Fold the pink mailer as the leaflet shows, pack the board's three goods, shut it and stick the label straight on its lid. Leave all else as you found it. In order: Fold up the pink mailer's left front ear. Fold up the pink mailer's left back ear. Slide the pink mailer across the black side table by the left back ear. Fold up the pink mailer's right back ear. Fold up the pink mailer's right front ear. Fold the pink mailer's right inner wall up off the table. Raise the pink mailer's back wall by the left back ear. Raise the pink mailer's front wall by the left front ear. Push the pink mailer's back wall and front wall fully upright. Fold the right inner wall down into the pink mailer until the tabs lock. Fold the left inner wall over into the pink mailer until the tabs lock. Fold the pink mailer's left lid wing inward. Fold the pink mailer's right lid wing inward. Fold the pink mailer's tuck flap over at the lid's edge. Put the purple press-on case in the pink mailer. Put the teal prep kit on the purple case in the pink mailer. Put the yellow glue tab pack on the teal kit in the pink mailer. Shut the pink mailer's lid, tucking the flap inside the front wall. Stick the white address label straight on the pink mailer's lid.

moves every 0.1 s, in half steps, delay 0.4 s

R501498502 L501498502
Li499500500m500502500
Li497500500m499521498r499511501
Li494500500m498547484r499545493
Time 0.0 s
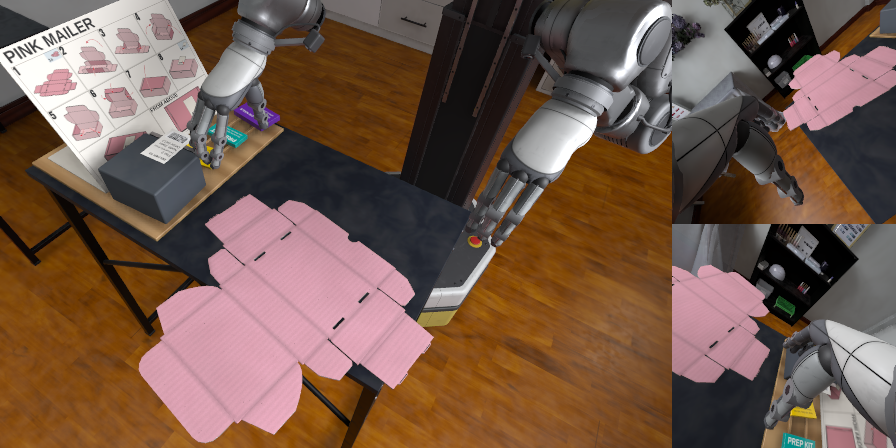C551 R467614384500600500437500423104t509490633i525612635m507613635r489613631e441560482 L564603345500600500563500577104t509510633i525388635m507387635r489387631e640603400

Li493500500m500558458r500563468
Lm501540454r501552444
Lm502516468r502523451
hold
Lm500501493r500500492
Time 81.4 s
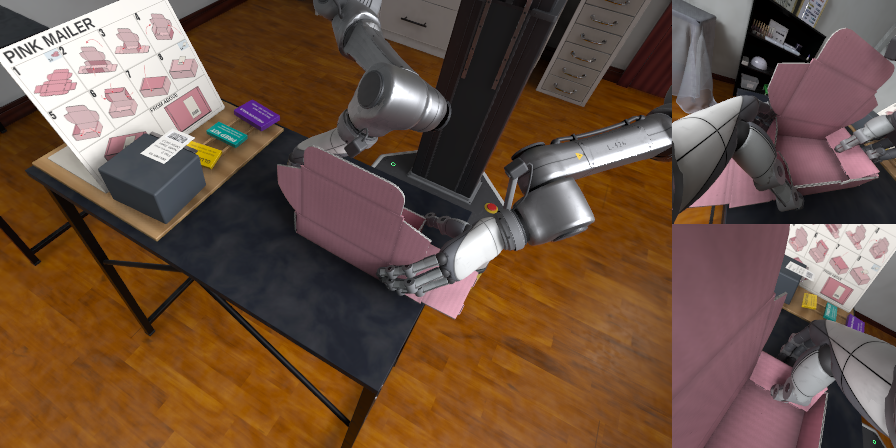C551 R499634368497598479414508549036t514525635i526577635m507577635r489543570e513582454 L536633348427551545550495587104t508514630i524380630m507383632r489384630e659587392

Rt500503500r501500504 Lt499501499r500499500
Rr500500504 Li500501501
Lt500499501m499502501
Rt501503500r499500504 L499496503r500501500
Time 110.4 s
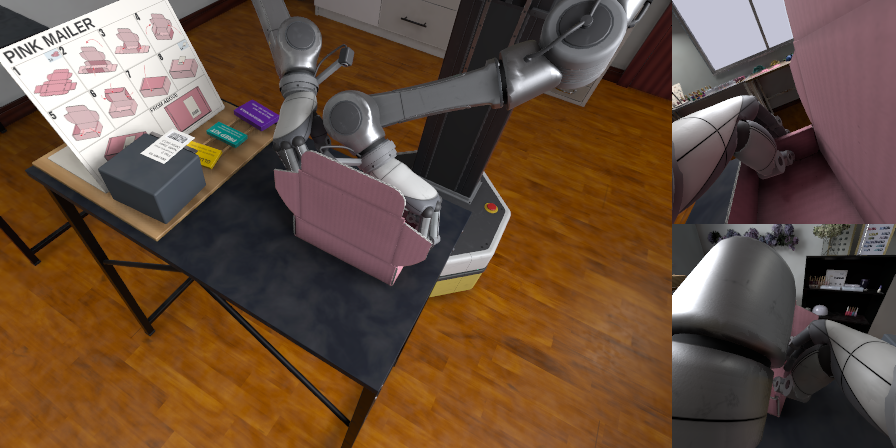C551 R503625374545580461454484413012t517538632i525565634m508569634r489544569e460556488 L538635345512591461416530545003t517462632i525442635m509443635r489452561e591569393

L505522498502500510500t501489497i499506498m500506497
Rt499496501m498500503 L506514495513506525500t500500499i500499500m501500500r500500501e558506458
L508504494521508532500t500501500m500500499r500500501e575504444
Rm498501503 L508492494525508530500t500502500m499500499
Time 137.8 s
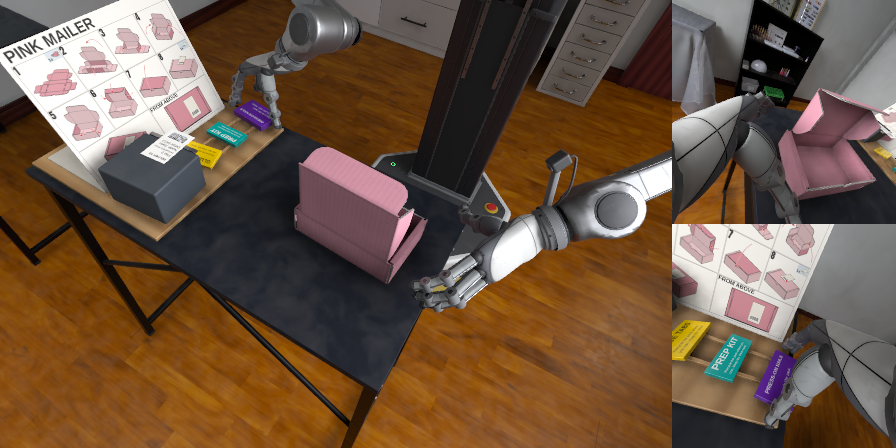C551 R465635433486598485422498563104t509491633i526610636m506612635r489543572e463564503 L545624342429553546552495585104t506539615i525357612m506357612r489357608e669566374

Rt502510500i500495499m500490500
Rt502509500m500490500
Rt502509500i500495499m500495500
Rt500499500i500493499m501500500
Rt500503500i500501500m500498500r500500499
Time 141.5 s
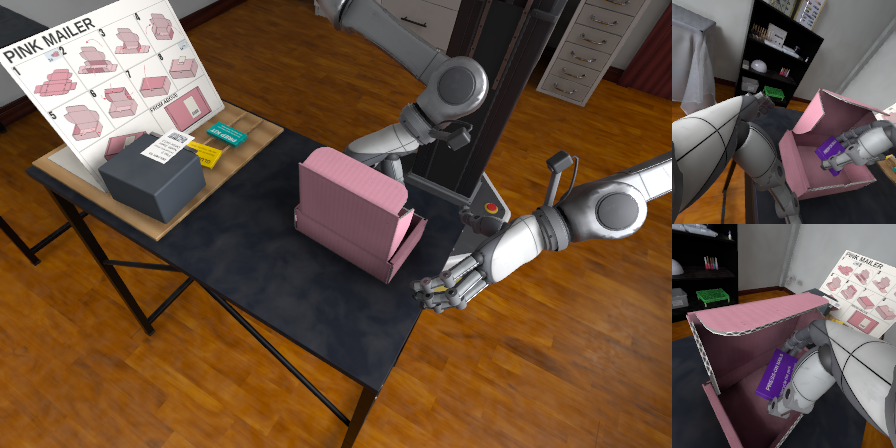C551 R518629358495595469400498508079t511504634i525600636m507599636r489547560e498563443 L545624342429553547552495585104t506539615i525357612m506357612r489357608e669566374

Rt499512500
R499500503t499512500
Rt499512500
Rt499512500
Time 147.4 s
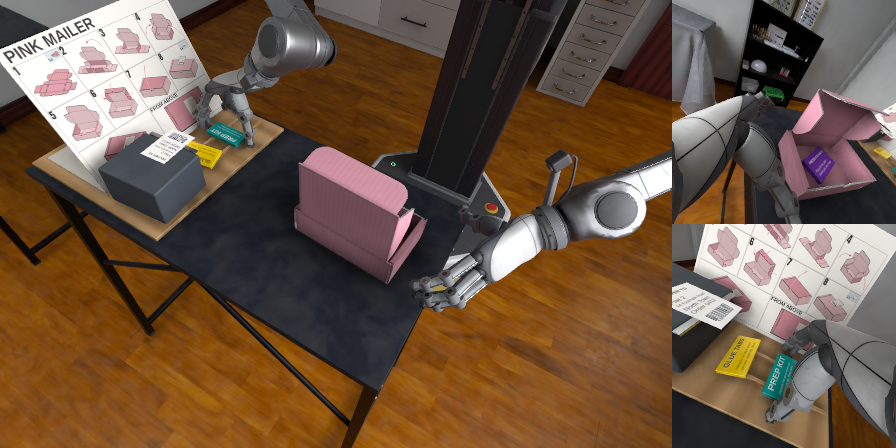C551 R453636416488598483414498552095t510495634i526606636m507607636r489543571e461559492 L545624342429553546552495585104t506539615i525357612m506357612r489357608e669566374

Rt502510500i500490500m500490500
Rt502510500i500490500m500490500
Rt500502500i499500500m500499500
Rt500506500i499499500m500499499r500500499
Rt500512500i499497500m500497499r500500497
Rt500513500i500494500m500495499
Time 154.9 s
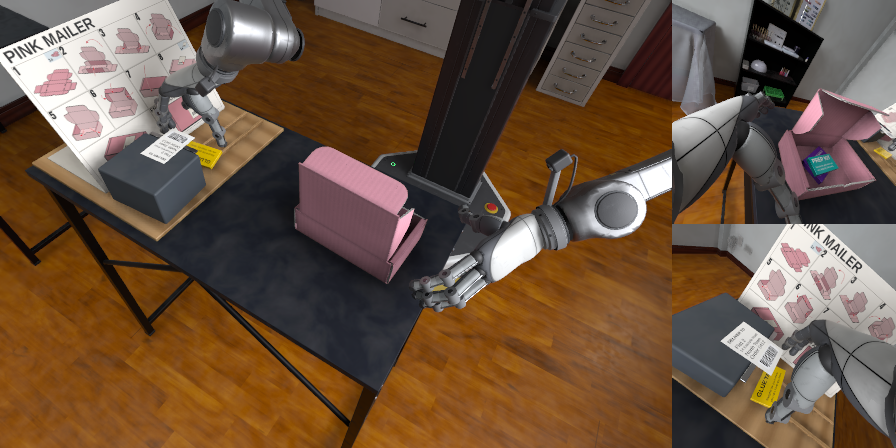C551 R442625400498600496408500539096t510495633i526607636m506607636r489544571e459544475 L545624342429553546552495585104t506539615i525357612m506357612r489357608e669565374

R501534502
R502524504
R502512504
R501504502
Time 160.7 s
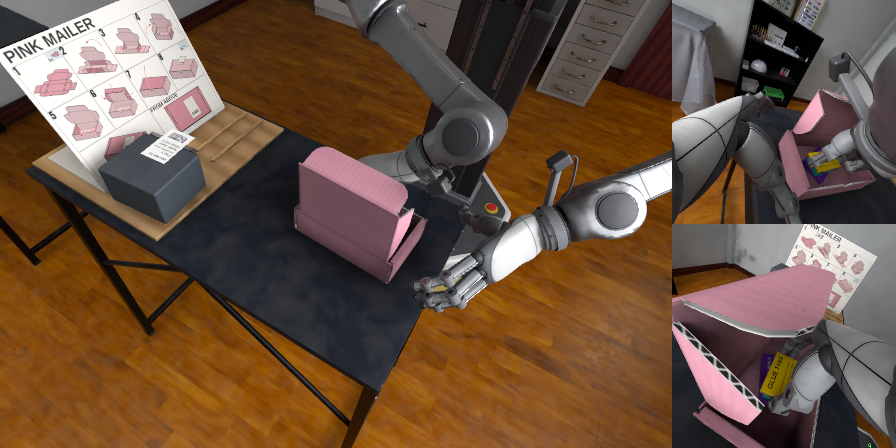C551 R519634359489598483411498546071t512508634i526595635m507595635r488547560e512559432 L545624342429553547552495585104t506539615i525357612m506357612r489357608e669566374

Rt500507500i500497500m500496500 L489506509t500498501i500504504m500504504r500504504
Rt500501500i500500501m500499500 L468522521t501494504i500507507m500508507r500507507
R499496503t500499500i500501500m500501500 L452534531t501492507i500510509m500510509r500510509
R497492503m500501500 L447538533500500500500t501490509i500511509m500511509r500511509
R499482503i500501500m500501500 L456532529t501488508i500511509m500511509r500511509
R500468504t500499500i500502500m500501500 L472518521t501489505i500511508m500511508r500511508
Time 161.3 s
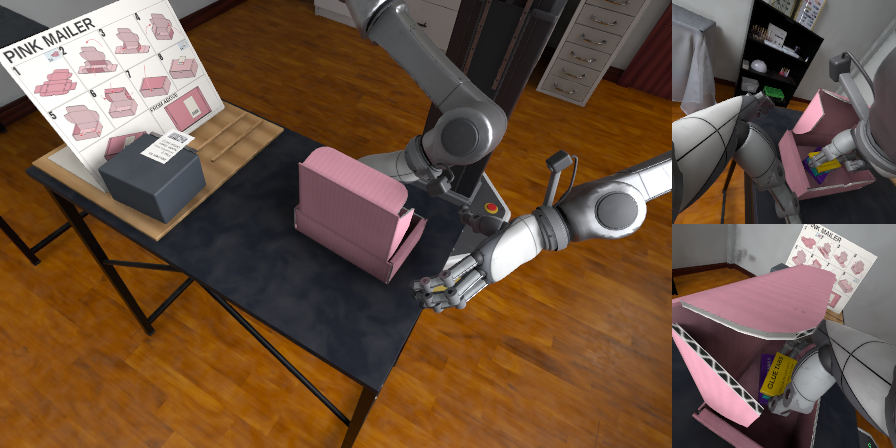C551 R519634359489598483411498546071t512508634i526595635m507595636r488547560e512559432 L544625343429553547552495585104t506538615i525359614m506359615r489359611e666568375

R508460512t499495500i500505500m500505500 L490508511t500497503i500511508m500511508r500511508
R516460526t499494500i500505500m500506500r500498505 L496502506t499506496i500509506m500511507r500511507
R525452539500492500500m500504500r500499505e464490512 Lt499505497i500503501m500501500r500505503
R531430548502478499500i499501500m500501500r500499506e449478513 L497498503t499494502i500507501m500502499r500503501
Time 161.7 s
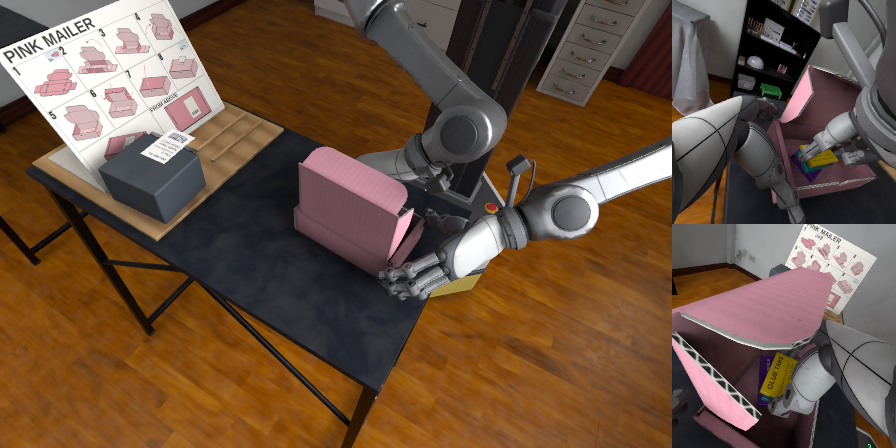C551 R518631359489598482411498546075t511506634i526597636m507597636r488547560e510558432 L534632348429553547553495585104t507526625i525373626m506373627r489372622e658574378

R529406544504462498500r501499505e435454508 Lt499481509i500510502m500503499r500502501
R526398537504450500500r501499505e434434500 Lt499479508i499511503m500506501
R517406523504442500500r500498504e436424499 Lt498485505
R506428508506440499500t500501500e443430504 Lt498488503i499508502
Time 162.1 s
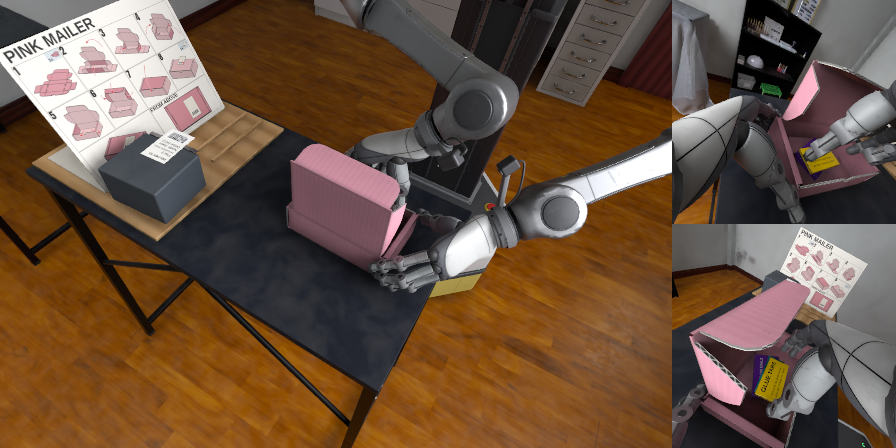C551 R522622364490598482409498542086t510500634i526602636m507602636r488546565e502556435 L533633349429553547552495585104t507529623i525381631m506382632r489383630e658575379

R497448499506436499500e445434510 Lt497488503
R493458494506436499500 Lt499481503i500515506m500510504r500502501
R489462490506434499500 Lt499480503i500516507m500511504r500505501
R484466485504436500500 Lt499480503m500509503r500507500
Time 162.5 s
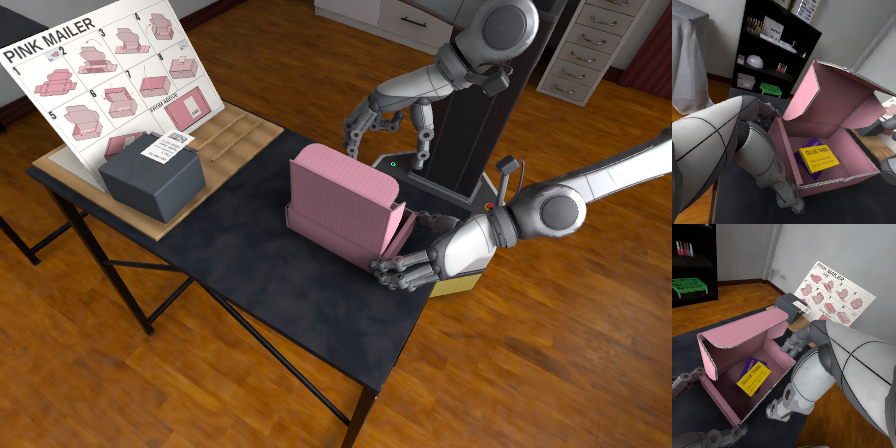C551 R527603370496598481400498508086t510500634i525602636m507602636r489544571e488542436 L533633349429553547552495585104t508517630i525386632m506385632r489385631e658575379

R475474470504436500500e453444526 Lt498483502
R460486446504436498500e459448525 Lt498483502i499520506
R451494432504442498500e470460520 Lt498483502
R454498438502454499500e481476515 Lt498484502
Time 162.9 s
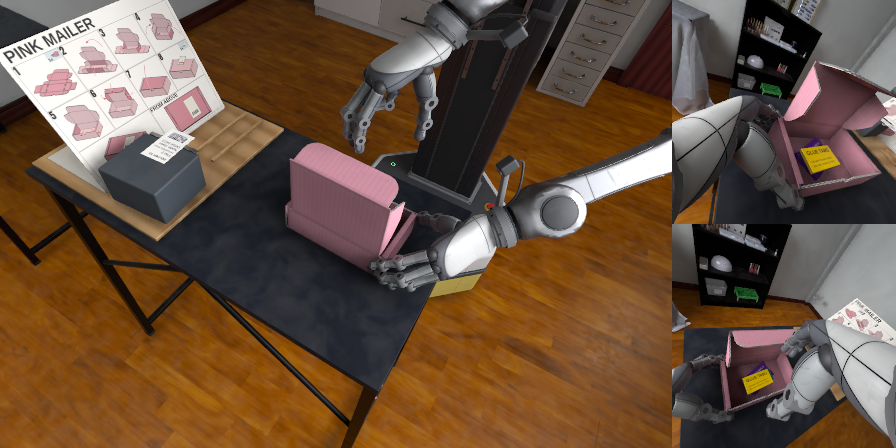C551 R526595368504599486407498463085t510501634i525602636m507602636r489543571e477530440 L533633349429553547552495585104t508515631i526382633m507387635r489388631e658575379

R468500460499470498500 Lt498484502
R485498481 Lt498484502i498521506
Lt498483502
Lt498483502
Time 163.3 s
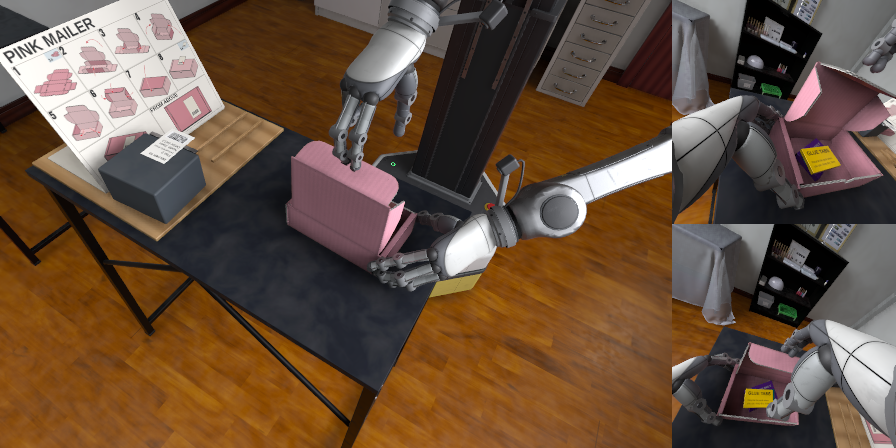C551 R518593357508599492431500428085t510501634i525602636m507602636r489543571e471521444 L533633349429553547552495585104t508514631i526381632m507387635r489393631e658575379

R499498503500500500500 Lt498484502
Lt498484502
Lt498484502
Lt499492501i500510503m499504500
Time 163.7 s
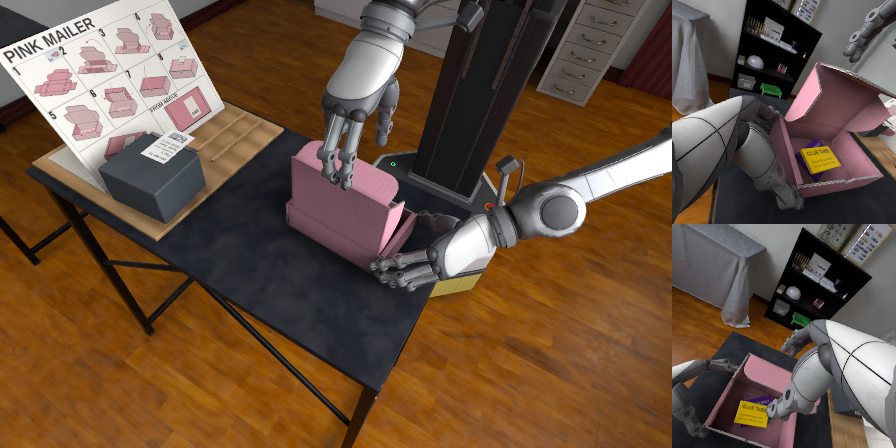C551 R515593353510599493438500422085t510501634i525602636m507602636r489543571e470521445 L533633349429553547552495585104t508514630i525382633m507387635r489393631e658575379

Lt500499500i500500501m500499500
Lt500501500i500499500r500499500
hold
Lt500501499i499500500m500500499r500498500
Lt500501499i500501500m500499499r500498500
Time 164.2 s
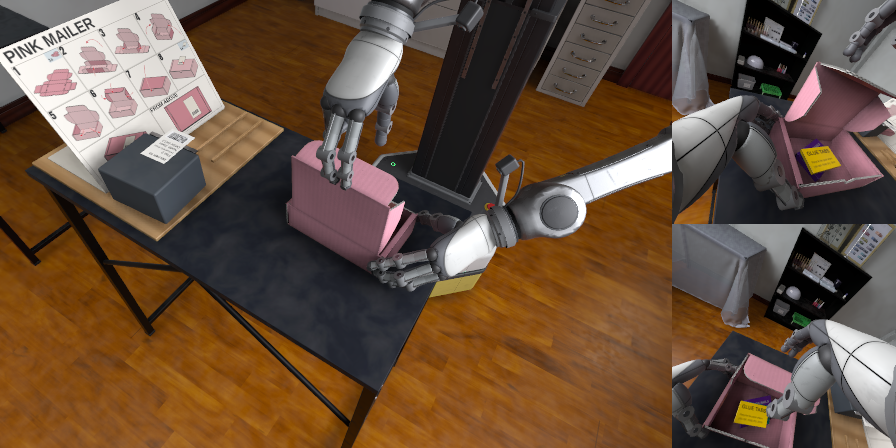C551 R515593353510599493438501421085t510501634i525602636m507602636r489543571e470521445 L533633349429553547552495585104t508514630i526382632m507387635r489393631e658575379

Lt500504497i500494496m500494496r500496500
Lt499510496i500493493m499489493r500487496
Li499493494m499490493r500487494
Lt499505499i499498498r500486492
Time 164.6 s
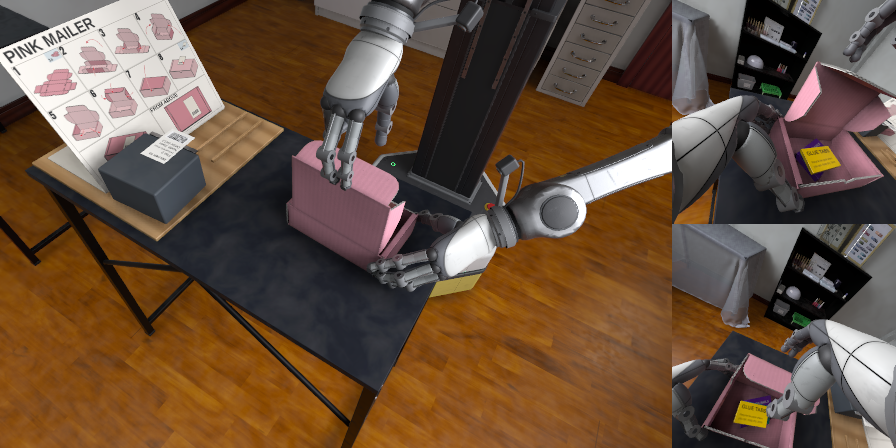C551 R515593353510599493438501421085t510501634i525602636m507602636r489543571e470521445 L533633349429553547552495585104t508517629i525380631m508385634r489391631e658575379

Lt500501499r500492495
Lr500496497
Lt500499500
hold
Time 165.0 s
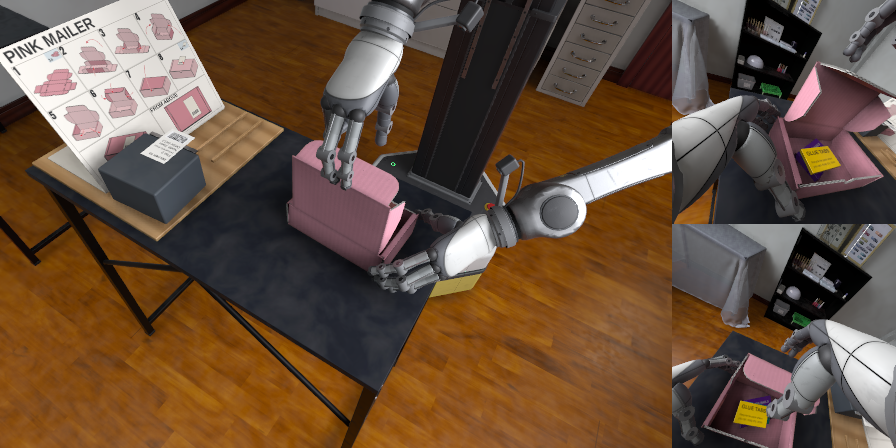C551 R515593353510599493438501421085t510501634i525602636m507602636r489543571e470521445 L533633349429553547552495585104t507525626i525372625m507374627r489377625e658575379

L497498503
L491498509
L485498511
L483498512
L487498510
hold
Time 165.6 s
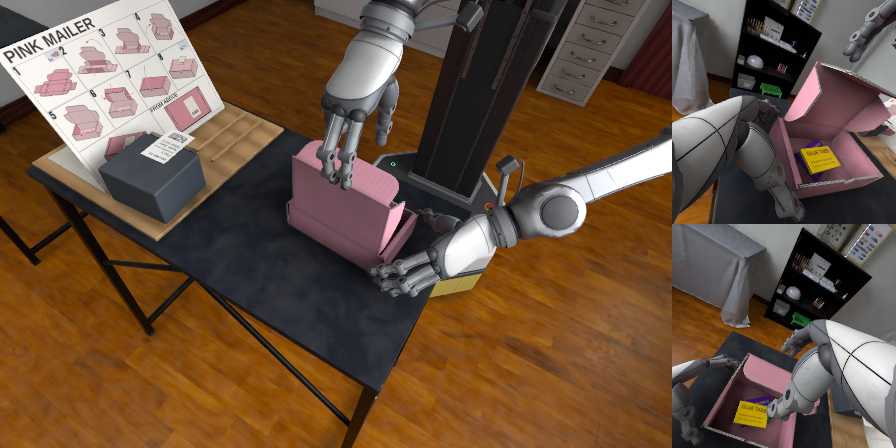C551 R515593353510599493438501421085t510501634i525602636m507602636r489543571e470521445 L533633349429553547552495585104t507524626i525373626m507374626r489373622e657575379

hold
hold
R490514518t501504500i500497500m500497500 L499498503t501496501i500505503m500503502r500503502
R484530532500498500500t501508500i500494500m500493500 L497498503500498500500t501493503i500508505m500506505r500506505
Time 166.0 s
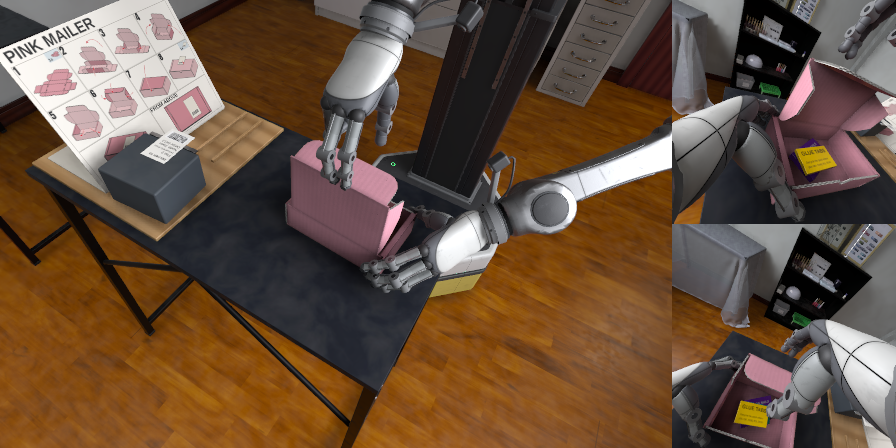C551 R515593353510599493438501421085t510501634i525602636m507602636r489543571e470521445 L530633351429553547552495585104t507524626i525373626m507374626r489373622e656576380

R483542525t502510501i500491500m500491500 Lt501490505i500511506m500509506r500509506
R489538509t502511501i500490500m500490500 Lt500501499i500511506m500511506r500511507
R501530506t502509500i500489500m500489500 Lt500504498i500499499m500511504r500511505
R508518512t500501500i500501500m500500499e501510502 Lt499499500i500502500m500499499r500504502
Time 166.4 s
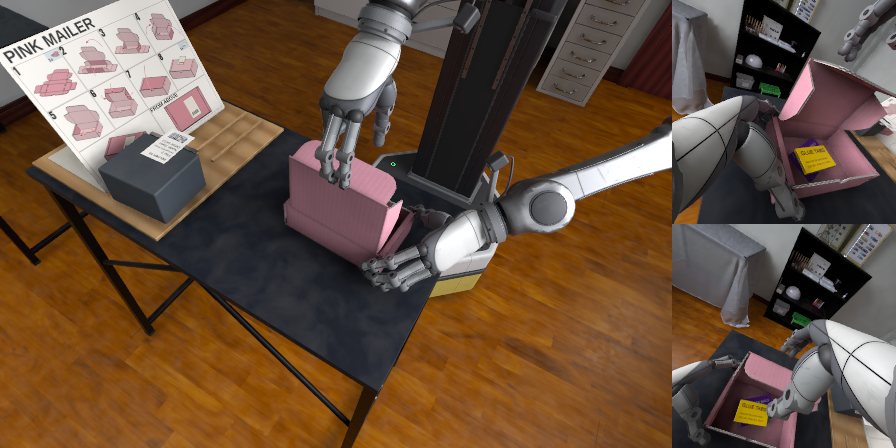C551 R514596356510599493438501421078t511504634i525599636m507599636r489543571e469523447 L530633351429553547552495585104t508521627i525377629m507376629r489375624e655576380

R511510519t500505499i500499500m500498499r500501498e500504500 Lt499490504i500505501m500498498
R513506525t500506499r501500497 Lt500477506i499515505m500504500r500502500
R519508531t500510499i500494500m500493500r501500497 L499496503t500478505i499514505
R523516536t500510499i500493499m500491499r500500497 Lt499481503i499516505m500507502r500505501
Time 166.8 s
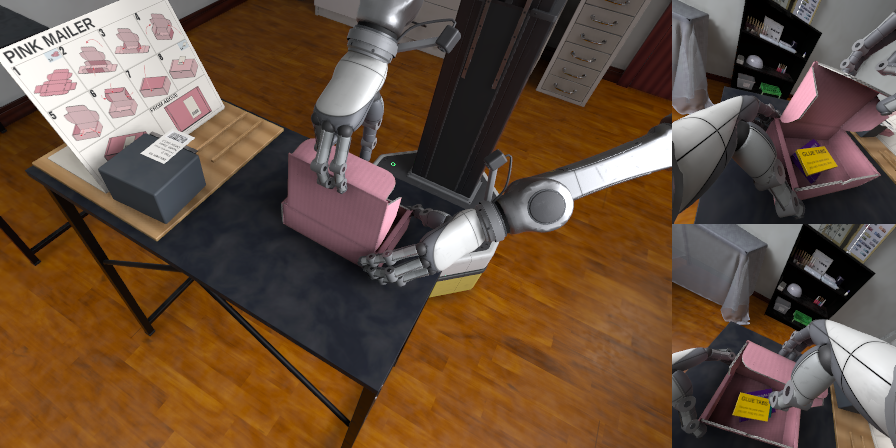C551 R513602358510599493439501421057t513515634i525588636m507589635r489543571e468527448 L529633351429553546552495586104t507522627i525382631m507387634r489387631e655577380

R522524534504500498500t500510499i500492499m500490499r500500497 Lt499483503i498517505
R517526527506500495500t499494501i500499500m500497501r500500504 Lt498483503
R510520517m500497501 Lt498483502r500506501
Rt499496500m500496501 Lt498483502
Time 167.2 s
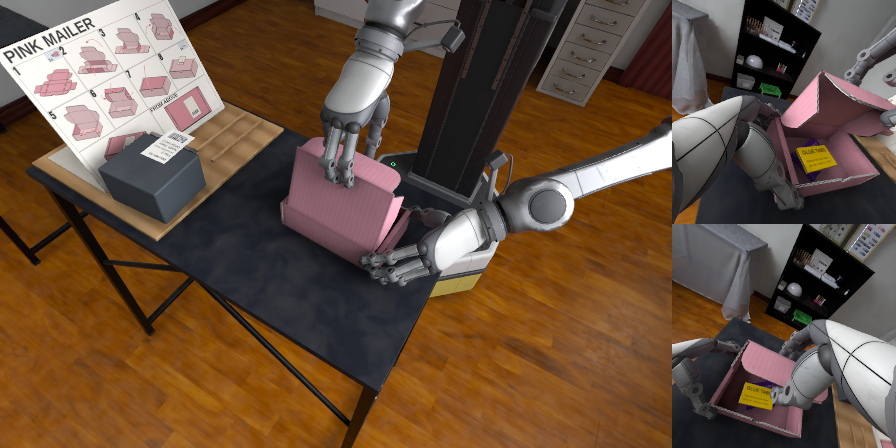C551 R516604363510599493439500421049t514522633i525586635m507588635r490543568e468529450 L530633352429553546552495585104t508514630i526383632m507386634r489385630e656577380

Lt498483502
Rt500505500i500498500m500498500 Lt498484502i497516504
Rt501511499i500496500m500497499r500500497 Lt498484502
Rt501510499 Lt498484502
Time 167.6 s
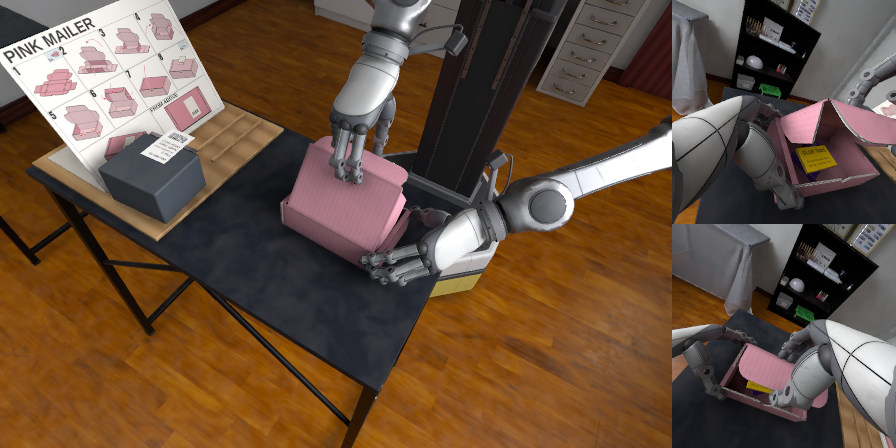C551 R519608367511599495439503421056t513514634i525585635m507587635r490543571e468532451 L530633352429553546552495585104t508513630i527383632m506387634r489386630e656577380

R495492504505498496500t501510499r500500497 Lt498485502i497516504r501506502
R489482509510496493500t500510499i500496500m499495500r500500497 Lt497485502i497516505
R488484512515494489500t500508499i499495499r500500497e488466503 Lt497485502m501506501
R494496511516496486500t500504499i499496499m499495499r500500497e495474498 Lt497484502r500507502
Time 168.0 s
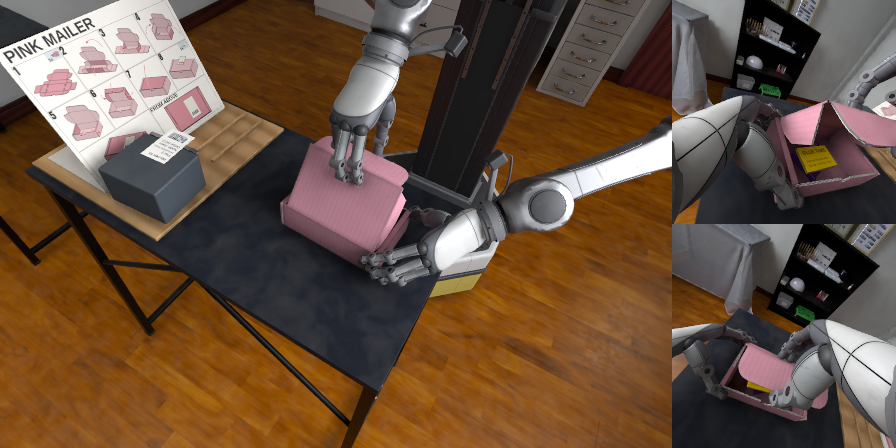C551 R519608367512599495439503421054t513516634i526584636m507588635r490543569e468532451 L530633352429553546552495585104t509513630i526384632m506386634r489385630e656577380

R496522506503500497500t500502499i499497499m500495499r500500497e504508498 Lt497484502i496516504
R496550502484502514500t500502500r500501498 Lt497484502r500508502
R495564498473504523500t500506500i500498500 Lt497485502i496517504r501508502
R494564496471506522500t501516499m499494500r500502499 Lt497485502
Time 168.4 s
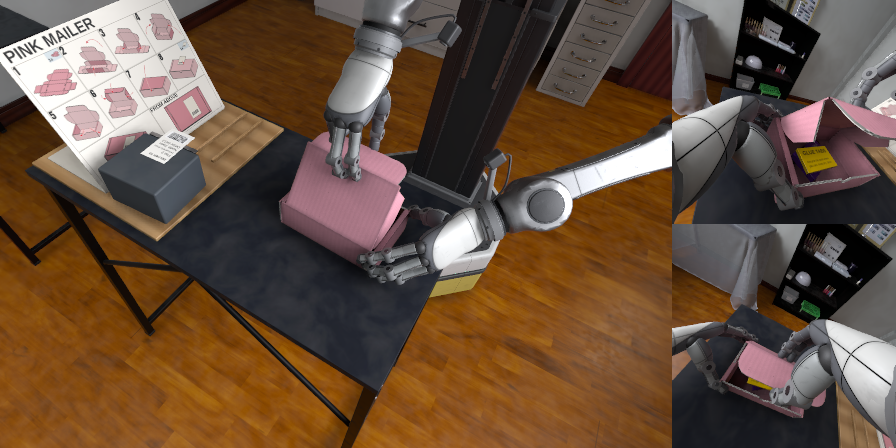C551 R518606369518598503442513420053t513518634i526585635m507589636r490544566e466527452 L529633352429553546552496585104t508514630i527382632m507387634r489386631e655577380

R493554494477504517500t502520498 Lt497485502
R494540492483502512500t500507499m500497500r500500501 Lt497485502i497515504
R496528495490502507500t500503499e514526498 Lt497484502
R500524500493502503500t499501500m500498500 Lt497485502
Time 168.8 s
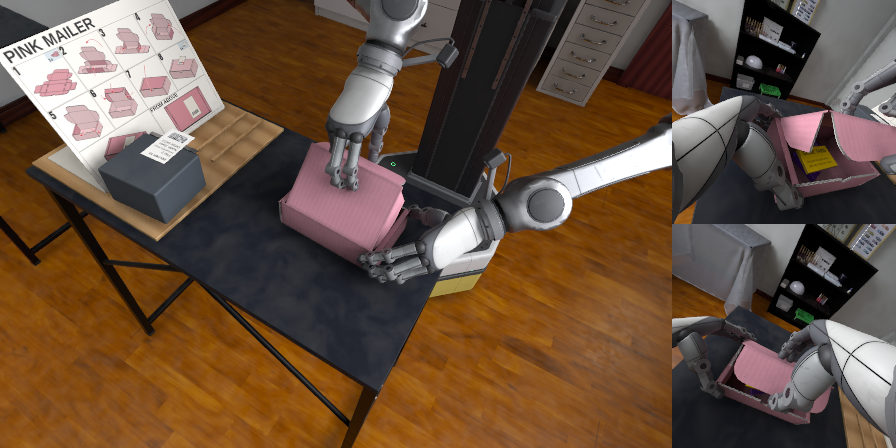C551 R516615367505599488439494421052t513517634i526582635m507586635r490545563e469538453 L529633352429553546552495585104t508513630i526384632m507387634r489386631e655577380

R504518505495502502500t500505500i500497500m499496500 Lt497485502
R506516508t500504500i500498500m499497500r500500499 Lt497485502
R504512509502500499500t500503500i500499500 Lt497485502
Rt500501500m500497501r500500501 Lt497485502
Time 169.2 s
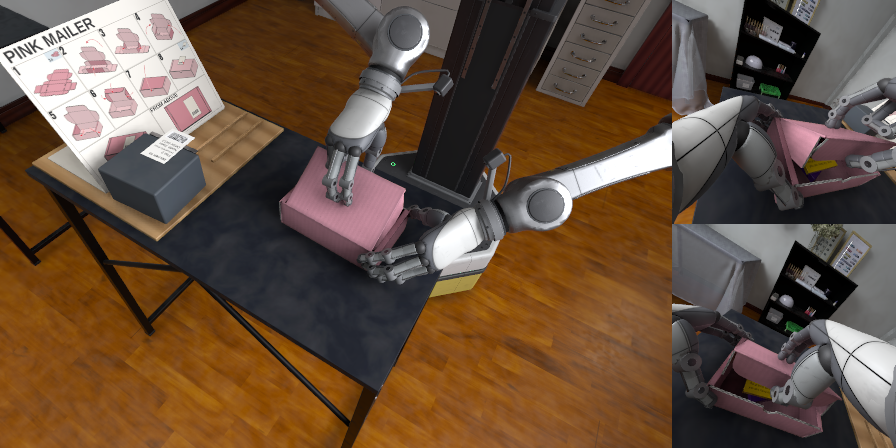C551 R516621366499598478439482423047t514521633i525582635m507585634r490545564e471545453 L529633352429553546552495585104t508514630i526384632m507387634r489386631e655577380

Rr500500502 Lt497485502
Rt500501500i500500501r500499503 Lt496485502
Rr500499503 Lt496485502i496515504
Lt496485502
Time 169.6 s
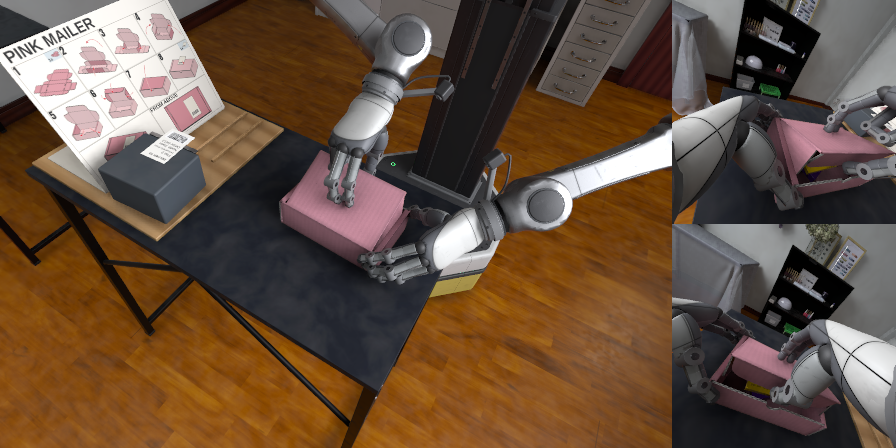C551 R516622366497597477439480423048t514520634i526581635m507587634r490545564e472547454 L529633352429553546552496585104t508514630i526384632m507387634r489386631e655577380

Rt500502499i500500499m500497500r500500502 Lt496485502
Lt496485502
R504504509507500492500r500500502 Lt496485502r501509502
R513498523519498485500 Lt496485502
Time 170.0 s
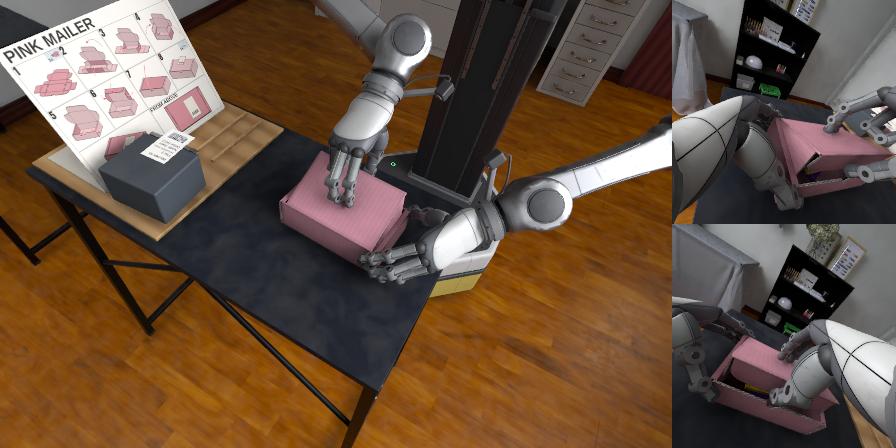C551 R516622367497597477439480423051t513518634i526582636m507587635r490544567e472547454 L529633352429553546552496585104t508514630i526384632m507387634r489386631e655577380

R520498535525496482500m499495500e486474502 Lt496485502
R526500543521496484500t500504500m499492499r500500499e487476501 Lt496485502
R525508541515498489500t500498501i500503501m499493500r500500502e494494505 Lt496485502i497516504
R519512531i500503500m499494500e500508504 Lt496485502
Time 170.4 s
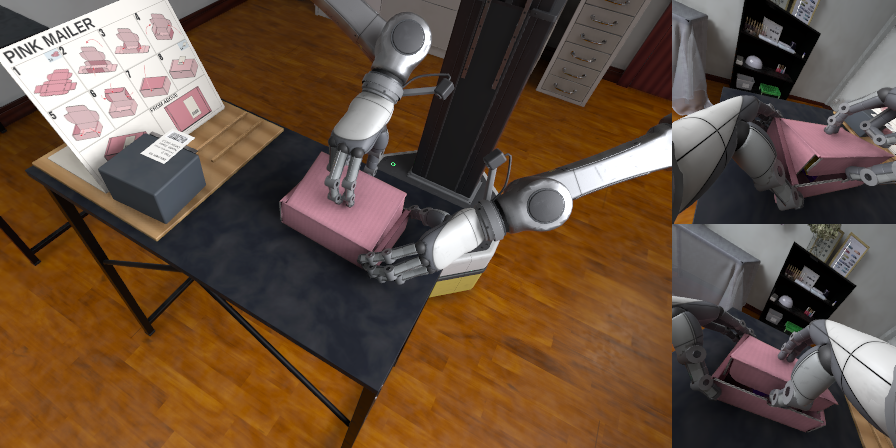C551 R517622368502598482439487422053t513518634i526582635m508591635r490544569e471545454 L529633352429553546552496585104t508514630i526384632m507387634r490386632e655577380

R510512517i500502500m499494500 Lt496485502m501505500
Rm499493500 Lt496485502i496515504
Lt496485502
R500498500500500500500m500493500 L501498502500500500500t496485502
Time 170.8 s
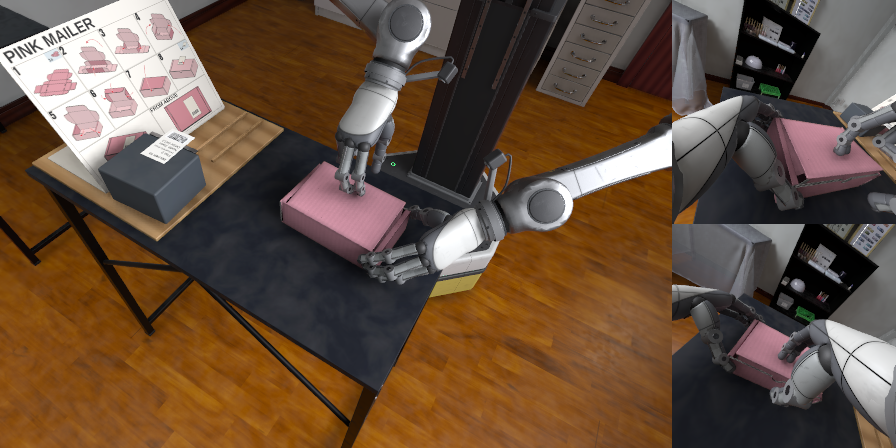C551 R522623376509599492440499420052t513518634i526584636m507588635r490544571e469543455 L529633352429553546552496585104t508514630i526384633m507387634r490386632e655577380

Rm500493500 Lt496485502i496516504
Lt496485502
Lt496485502
Rm500499500 Lt496485502
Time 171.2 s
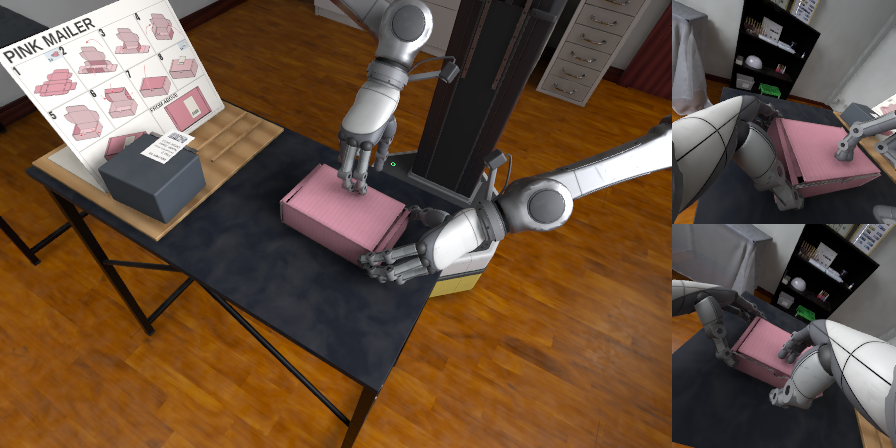C551 R523623376509599492440499420051t513518635i526585635m507585635r490544572e469544455 L529633352429553546552496585104t508514630i525384632m507387634r490386632e655577380

Lt496485502
R498498496m500501500 Lt496485502
R498500496501500497500 Lt496485502
R504506505m500503500 Lt496485502
R508512512m500503500 Lt496485502r500509502
R506518513m500503501 Lt496485502
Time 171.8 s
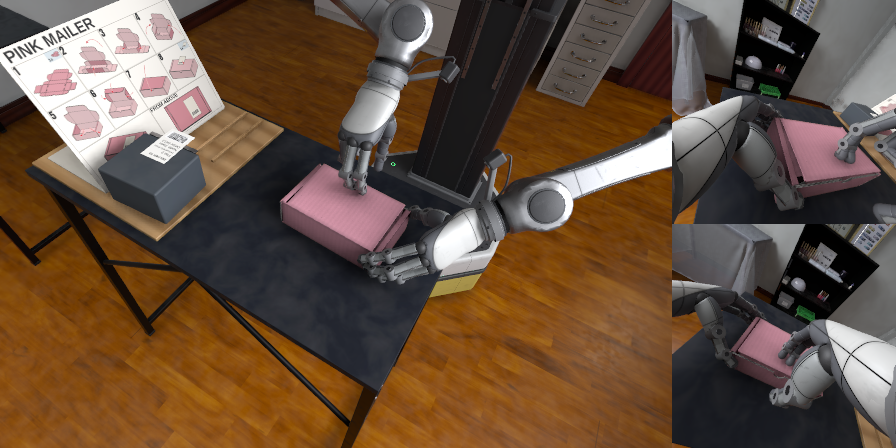C551 R522623376509599492440499420049t513518635i526585635m507581635r490544572e469543455 L529633352429553546552496585104t508514630i525384632m507387634r490386632e655577380

R504522509 Lt495485502
R502522505 Lt495485502
R502520505 Lt495485502
Lt495485502
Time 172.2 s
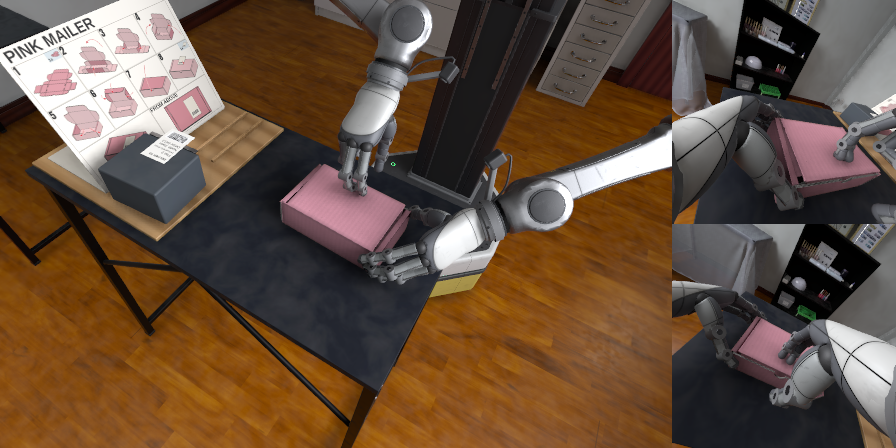C551 R523624376510599492440499420051t513518635i526585635m507585634r490544572e470545456 L529633352429553546552496585104t508514630i525384632m507387634r489386632e655577380

Lt495485502
Rm499498502 Lt495485502i497516505
Lt495485502
R502500505 Lt495485502
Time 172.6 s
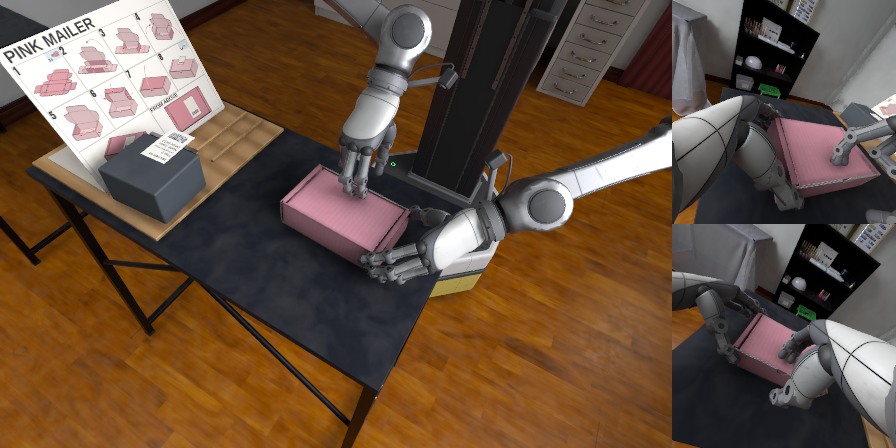C551 R523626377509599492440499420052t513518635i526585635m507586634r490544572e470546456 L529633352429553546552496585104t508514630i525384633m507387634r489386632e655577380

R501482506e494482496 Lt495485502
R500462504e490470493 Lt495485502
R501444502e488464492 Lt495485502r501508501
R501450502m501500499e490470493 Lt495485502
R501470502m501501499 Lt495485502
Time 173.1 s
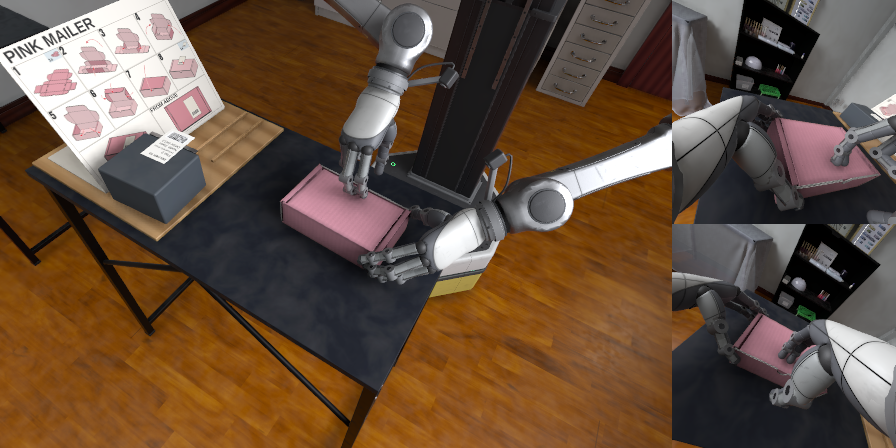C551 R523625377509599492440499420051t513518635i526585635m506585636r490544572e470545456 L529633352429553546552496585104t508515630i525382632m507387634r489387632e655577380

Lt495485502
Lt494485502r501508502
Lt494485502
Lt494485502m501504501
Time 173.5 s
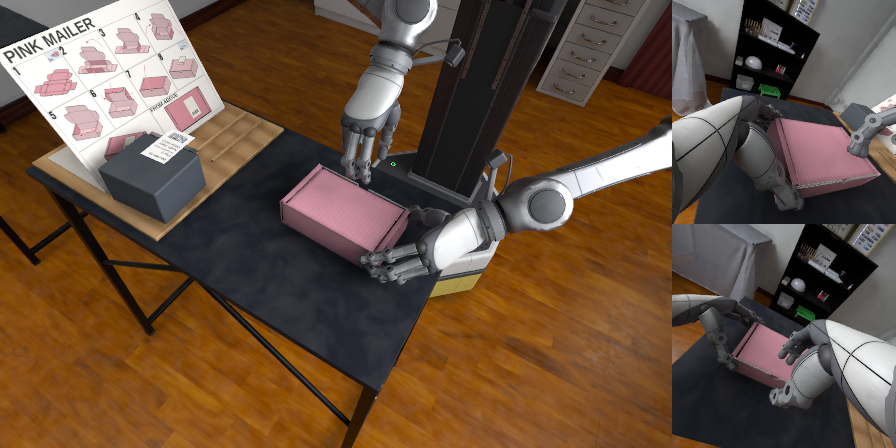C551 R523616377510599492440500420051t513518635i526585635m507584636r490544572e467539455 L529633352429553546552496585104t508515630i525382632m507387634r489387631e656577380

Lt494485502
R501500502 Lt494485502
Lt494485501
Lt494485501
Lt494486501
R501498502 Lt494486501r501509502
Lt494486501
Rt500498500i500503501m500501500 Lt494486501
Rt498490501i500508502m500507501r499498510 Lt494486501
Rt497482500i499518501m500516501r498507537 Lt494486501
Rt497479499i499519499m500520500r497536555 Lt494486501
Rt498484498i499517498m499519499r498565545 Lt494486501
Rt498489498m499512499r500559521 Lt494486501
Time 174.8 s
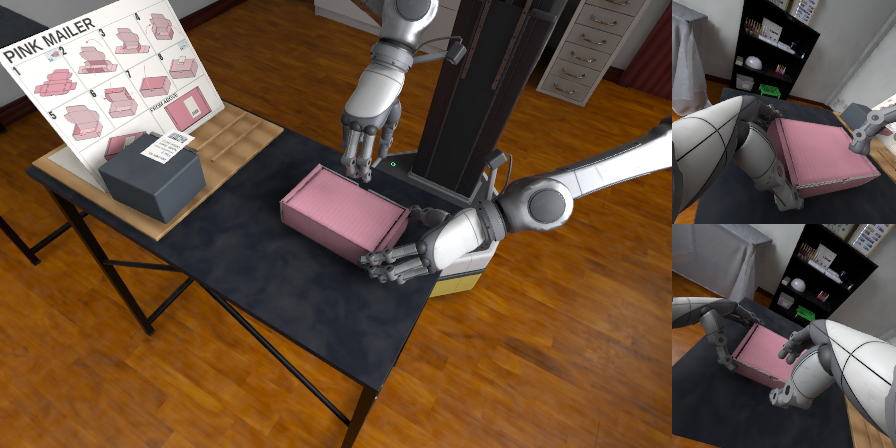C551 R523616377510599493440500420054t513516635i526587636m507586636r490544572e468539455 L529633352429553546552496585104t508514630i526382632m507387634r489387632e656577380

Ri500504499r503534502 Lt494486501
Rr502512499 Lt494486501r502509502
Rt500503501m500499500r501501499 Lt494488501i497516504m500504500r501507501
R495490504502494504500t501507501i500498500m500496500r500495500 Lt498495501i499507502m500502500r500503501
